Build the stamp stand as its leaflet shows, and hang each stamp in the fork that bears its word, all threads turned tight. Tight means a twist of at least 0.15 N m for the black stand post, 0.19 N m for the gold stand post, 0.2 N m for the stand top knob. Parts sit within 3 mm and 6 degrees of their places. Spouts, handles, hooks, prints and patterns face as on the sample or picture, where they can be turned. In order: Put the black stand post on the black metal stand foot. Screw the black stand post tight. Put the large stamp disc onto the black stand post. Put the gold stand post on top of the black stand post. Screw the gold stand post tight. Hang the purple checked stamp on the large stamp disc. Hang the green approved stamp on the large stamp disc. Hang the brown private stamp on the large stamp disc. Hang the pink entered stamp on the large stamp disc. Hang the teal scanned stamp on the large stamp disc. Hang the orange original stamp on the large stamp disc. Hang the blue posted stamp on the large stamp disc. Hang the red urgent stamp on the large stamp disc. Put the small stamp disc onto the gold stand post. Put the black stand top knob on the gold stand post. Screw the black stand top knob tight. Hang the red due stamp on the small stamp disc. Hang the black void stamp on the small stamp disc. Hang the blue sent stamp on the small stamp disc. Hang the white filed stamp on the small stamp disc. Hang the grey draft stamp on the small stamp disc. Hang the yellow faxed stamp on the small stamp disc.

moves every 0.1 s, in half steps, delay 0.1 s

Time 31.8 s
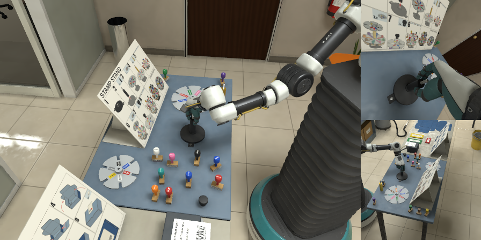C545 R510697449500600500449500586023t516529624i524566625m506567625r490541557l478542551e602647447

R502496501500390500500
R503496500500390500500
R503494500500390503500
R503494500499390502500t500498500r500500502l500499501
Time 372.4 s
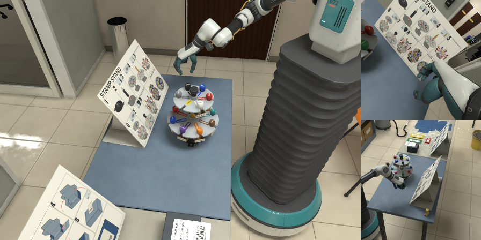C545 R503684519500600500401500487035t515522624i524572625m506572625r490540566l479539559e589637576

B491471523
B491473522
B492475521
B492476520
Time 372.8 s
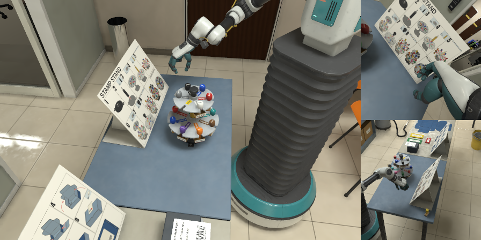C545 R497685522500600500402500481035t515522624i524572625m506572625r490540566l479539559e579637585

B493478518
B493480516
B494482514
B494484513
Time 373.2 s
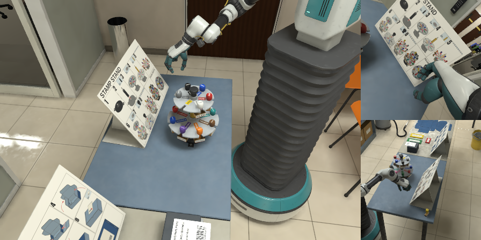C545 R493685524500600500403500476035t515522624i524572625m506572625r490540566l479539559e570637591

B495485512
B496487510
B496489508
B497492507
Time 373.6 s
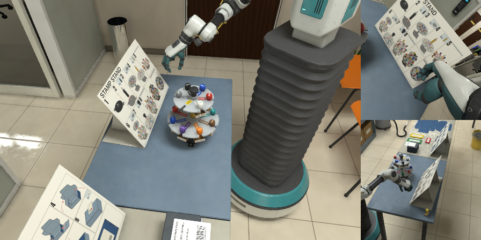C545 R490684525500600500404500472035t515522624i524572625m506572625r490540566l479539559e565637595

B498494505
B499496503
B499498502
hold
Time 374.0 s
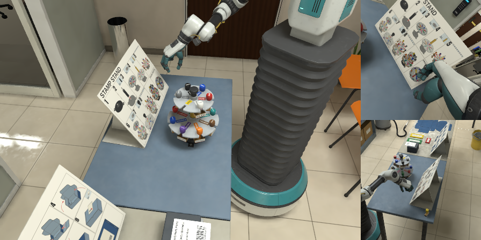C545 R489684525500600500404500471035t515522624i524572625m506572625r490540566l479539559e562637596

hold
hold
R500480497500504500500
R498460499500508500500
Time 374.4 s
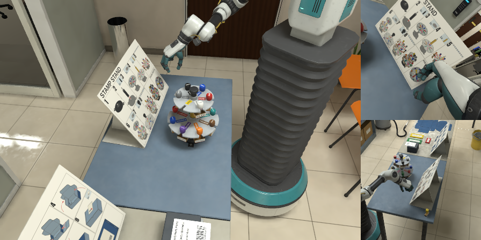C545 R489684525500600500404500471035t515522624i524572625m506572625r490540566l479539559e562637596

R492452504500522500500
R484460510501538498500
R471480528500550500500
R459504546500552500500
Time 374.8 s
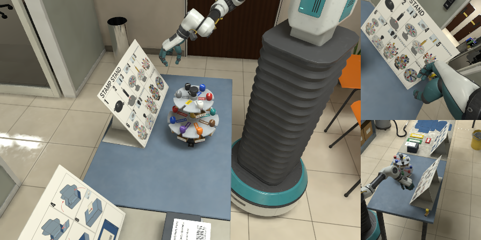C545 R486677527500600500401500489035t515522624i524572625m506572625r490540566l479539559e558634597

R444528570502542501500
R430540580500530500500
R418542580500512500500
R408536569500494500500
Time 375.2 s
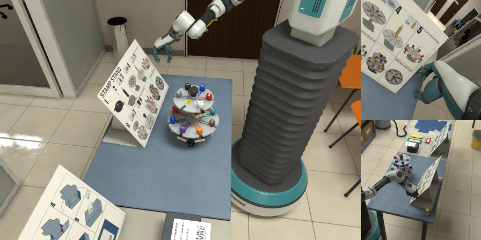C545 R474683541500600500401500516035t515522624i524572625m506572625r490540566l479539559e556633596

R397528552502474501500
R393522538502458501500
R405520523500450503500
R423520514500448503500
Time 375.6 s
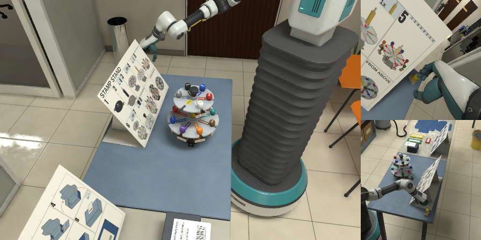C545 R454689552501600500400501497035t515522624i524572625m506572625r490540566l479539559e551632592

R451526506500454503500
R470532501500466503500
R488530498500480503500
R497520497
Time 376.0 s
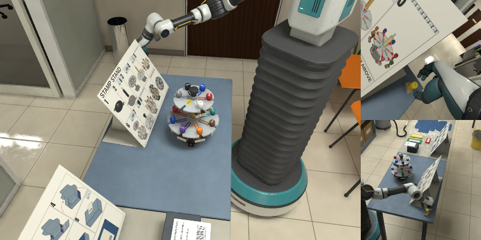C545 R444695553501600500405501470035t515522624i524572625m506572625r490540566l479539559e545635582

hold
R503500500
hold
hold
R503496497500498500500
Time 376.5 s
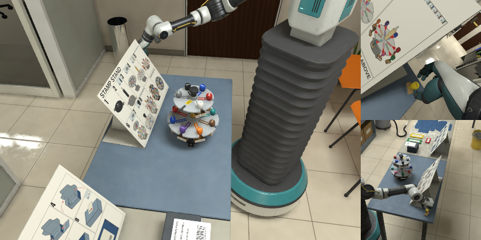C545 R444697553500600500405500468035t515522624i524572625m506572625r490540566l479539559e545636580

hold
R503504500500500500500
R503516500
R503524500
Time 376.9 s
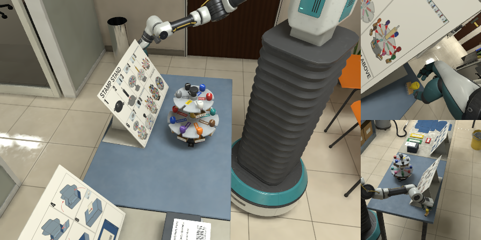C545 R444698553500600500405500468035t515522624i524572625m506572625r490540566l479539559e545636579

R503524500t500504500i500496500m500496500
R503518500t500505500i500495500
R504514498t501512498i499494499m500495499r500500498l500500499
R503508500t500504500i500495500m500496500r499500500l501500500
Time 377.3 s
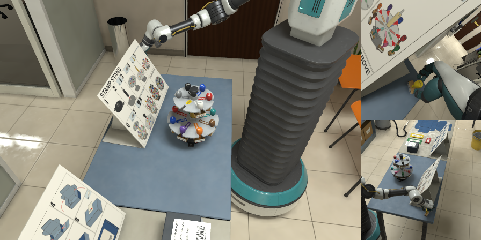C545 R444704553500600500405500468027t515526624i524568625m506568625r490540566l479539559e545639576

R503502500t499502501m500496501
Rt499495501i500497501m500497501r500500501l500500501
Ri500496500m500495500
Rt501512497i499495499m500495498r500500499l500500499
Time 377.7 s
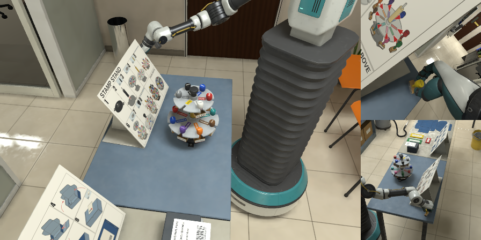C545 R444705553500600500405500468021t515528625i524563626m506564626r490540566l479539560e545639575

Rt503527491i498489496m500490495r500500497l501500497
Rt504536485i497484493m499486492
Rt503532486i497483493m499485492r500500497l501501497
Ri497482493m499484493r500500497
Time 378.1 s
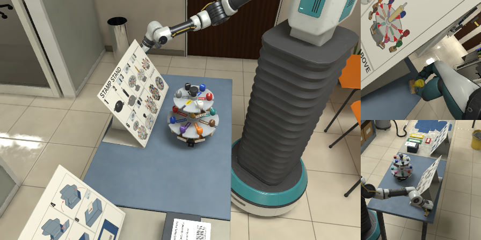C545 R444705553500600500405500468014t515532624i523562625m506561624r490540563l479539557e545639575

Rr500500497l501500498
R504494501t504530487i498483493m500485493r500500497l500500498
Rt503528489i498484494m500486494l500500498
Rt503526490i498486494m500487494r500501497l500500498
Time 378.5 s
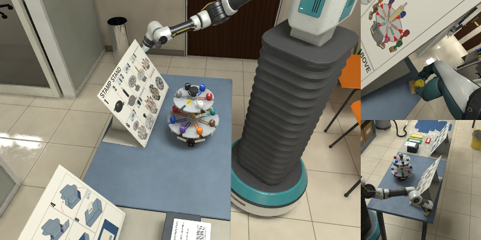C545 R444705554500600500405500468014t515532624i523561625m506561625r490540560l479540554e545639575

Rt502523491i498487495m499489495l500501498
Rt502521492i498488495
R501486498t502520493i498489496m499490495r500501499l500501499
R500468497t502521493i498488496l500501499
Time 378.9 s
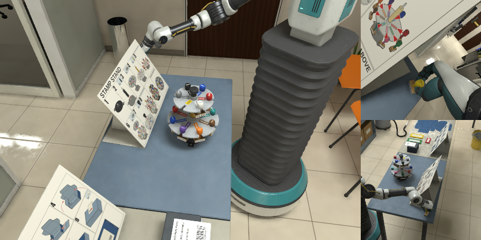C545 R444705554500600500405500468015t515531624i523562625m506561625r490541557l478541552e545639576

R495440496t502525491i498487495m500488495r500501499
R490414494t502527490i498486495r499501499
R481390492500498500500r499501499
R476378488t502526490
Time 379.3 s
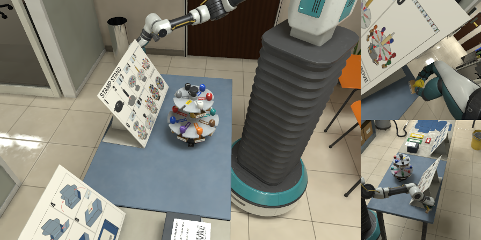C545 R442692553500600500405500468015t515532624i523562625m506562625r490542556l478541551e544635580

R474370481500496500500t502525490
R474370475500494500500t502524491i498487495r500501500
R474372468500492500500
R477374459500490500500
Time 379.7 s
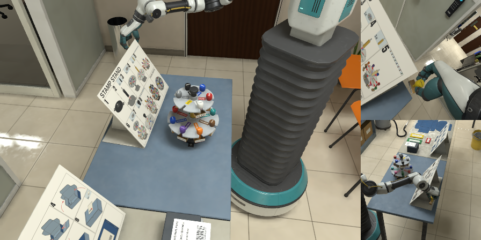C545 R437668549500600500406500465015t515532624i523562625m506562625r490543556l478541551e538626581

R482380446500486500500
R490388431500482500500t502523492i498487496m500489495
R498400418500476500500
R506414403500472500500
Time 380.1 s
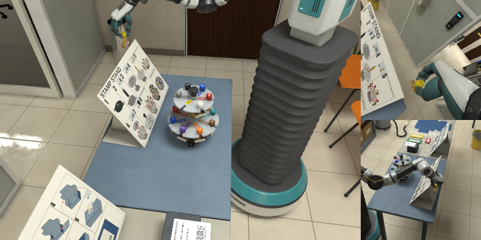C545 R433645538500600500411500455015t514532624i523562625m506562625r490543556l478541551e529621570

R516430391500468500500t502522492i498488496
R525448383500466500500t502521493i499489496m499490496
R532462378500464500500t502520493
R537476375500464500500i498490496
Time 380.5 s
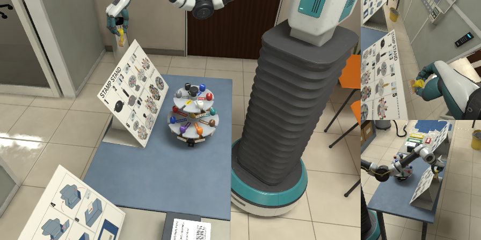C545 R436633516500600500423500436015t514531624i524561625m506562625r490543556l478541551e523619551

R543488377500464500500m500491496
R547500378500462500500
R550508381500462500500t502522492i498488496m500489495
R554516383500462500500t502524491i498487495
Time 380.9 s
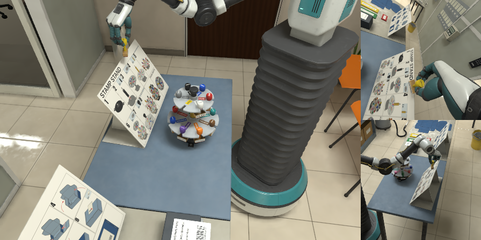C545 R443632491500600500442500419015t514531624i523562625m506562625r490543556l478541551e523619534

R561524387499462502500m500488495
R567532392499462502500
R572540399500462500500
R577544405498464499500
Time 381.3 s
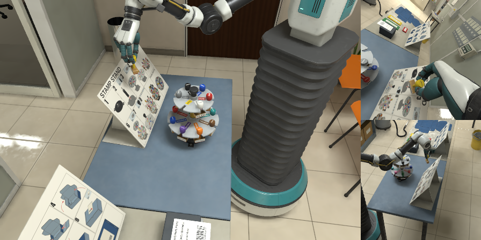C545 R455637469500600500465500406015t514531624i523561625m506562625r490543556l478541551e528621520

R582550412498466499500
R586550416500468500500
R591548417500468500500
R592544418500470500500
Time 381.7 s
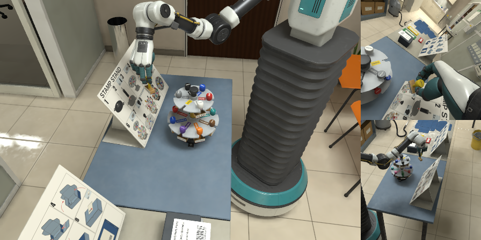C545 R471648451500600500488500401015t514531624i523561625m506562625r490543556l478541551e535628511

R590542421500472500500
R584538427500476500500
R574532442500480500500
R563524459500484500500
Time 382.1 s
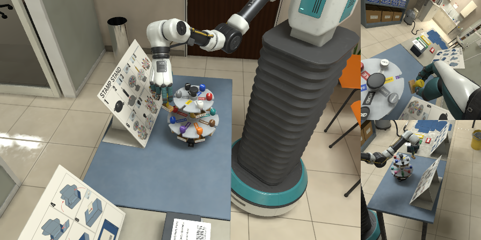C545 R488657436500600500506500400015t514531624i523561625m506562625r490543556l478541551e545633501

R546516476498488499500
R530512492
R518506500500496500500
hold
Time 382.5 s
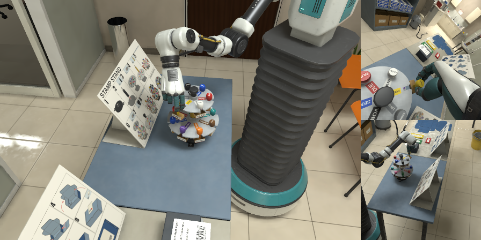C545 R496661432500600500513500401015t514531624i523561625m506562625r490543556l478541551e551636498

hold
hold
R508496506503502500500
R511496512
R517496517503502500500
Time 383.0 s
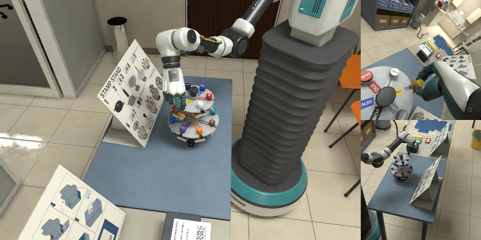C545 R496661432500600501514501401015t514531624i523561625m506562625r490543556l478541551e552637498

R519496521503502500500
R519498521
R519500518
R516502516
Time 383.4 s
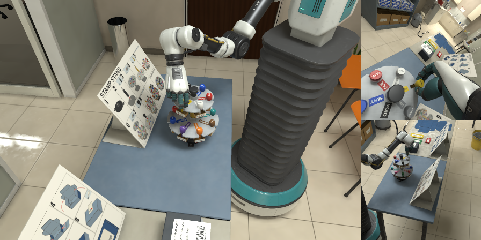C545 R499661436500600502512502401015t514531624i523561625m506562625r490543556l478541551e554640500

R512504510
R508506506
R506508502
R504506501
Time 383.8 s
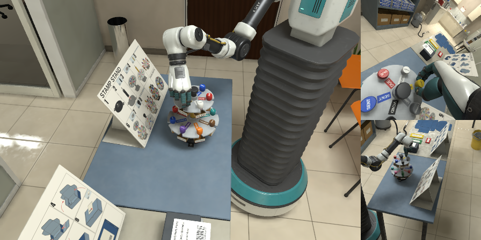C545 R501662438501600502512502401015t514531624i523561625m506562625r490543556l478541551e555643502

R503504500t502518494i499491497m500491496
Rt501506498i500497499m500497499
R503500500t500499500i500501500m500501500
Rt500497500i499503500m500503500
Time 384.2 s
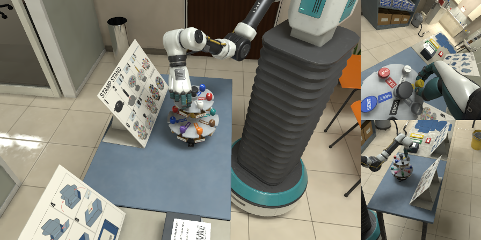C545 R501664438501600503512502401016t514531624i524561625m506562625r490543556l478541551e556643502

Rt500496500i499505500m500505500
Rt500495500i500506500m500506500r500498503l500500503
Rm500504500r500499503l500499503
Rt501498500i500502500r500498506l501498506
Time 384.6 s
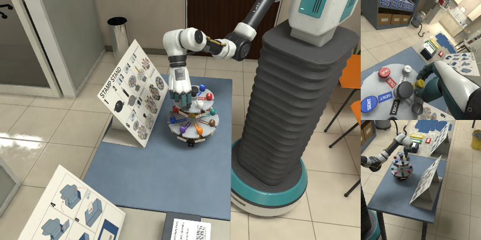C545 R501664438501600503512502401026t514526624i523567625m506567625r490542557l478541552e556643502

Rt501500500r500500504l501499503
Rr500500504l500500503
Rr500500502l500500502
Rr500500502
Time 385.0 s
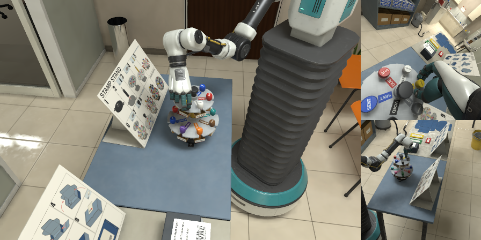C545 R501664438501600503512502401029t515525624i523569625m506569625r490541563l478540557e556643502

Rr500500502
Rl501500501
R503486500499500502500t500489500i500510500m500510500r500499501
R503466500496500502500
R500448484496506502500t500492500i500508500l500499501
R495440459497516500500
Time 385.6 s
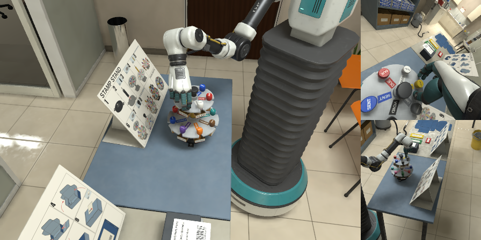C545 R501662438500600501512501401044t515517624i523577625m506577625r490540566l479540559e556643502

R488450424500528500500
R481468395500536500500
R480490384500540500500
R483506392499540502500
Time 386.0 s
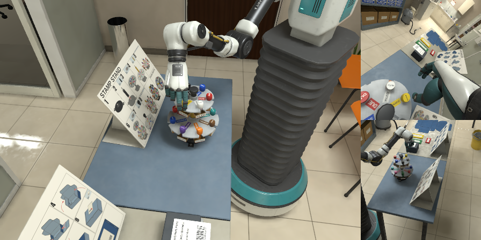C545 R498653425501600500496500400050t515514624i523579625m506579625r490540566l478539560e555634492

R488514409500534503500
R492514428500528503500
R494510451499520502500
R497508469499514502500
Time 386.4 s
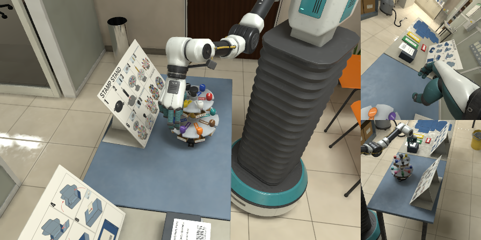C545 R495655406501600501473501404050t515514624i523579625m506579625r490540566l478539560e557622481

R499504483
hold
hold
R504496501499500502500
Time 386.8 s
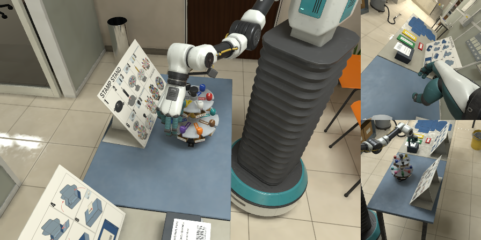C545 R494656402500600501467501406050t515514624i523579625m506579625r490540566l478539560e557618479

hold
hold
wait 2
R504498501
R503498503
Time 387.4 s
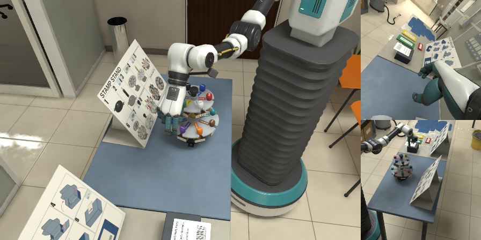C545 R494656402500600500467500406050t515514624i523579625m506579625r490540566l478539560e557619479

hold
hold
hold
hold
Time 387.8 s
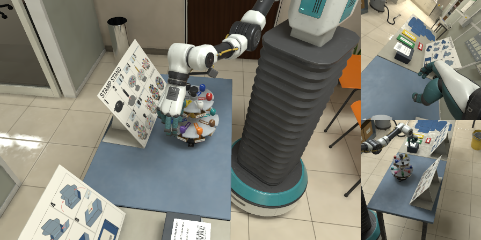C545 R494657402500600500467500406050t515514624i523579625m506579625r490540566l478539560e557619479

hold
hold
hold
hold
